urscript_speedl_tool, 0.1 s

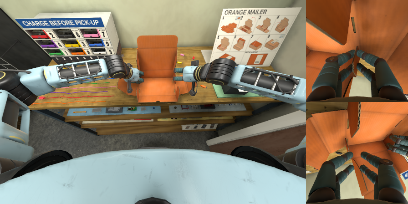R 129 397 374, -39 69 60, -92 -31 -24, 16, tips 19 -16 131, 19 16 131, -19 15 131, -19 -15 131. L -86 464 408, 24 84 48, -97 22 10, 0, tips 19 5 130, 19 -8 131, -19 -8 131, -19 5 130. Base. Camera 1353, 0 88 48, 100 0 0

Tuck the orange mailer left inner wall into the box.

speedl(in_tool([0.073, 0.090, -0.067, -0.60, 0.73, 0.40]), a=5) # right
rq_move(236) # right
set_thumb([0.000, 0.012, 0.000]) # right
set_index([0.000, 0.000, 0.000]) # right
set_middle([0.000, -0.014, 0.000]) # right
set_ring([0.000, 0.014, 0.000]) # right
speedl(in_tool([0.001, 0.001, 0.006, 0.00, 0.00, 0.00]), a=5) # left
rq_move(254) # left
set_thumb([0.000, 0.000, 0.000]) # left
set_index([0.000, 0.000, 0.000]) # left
set_middle([0.000, 0.000, 0.000]) # left
set_ring([0.000, 0.000, 0.000]) # left
set_base([0.000, 0.000, 0.00])
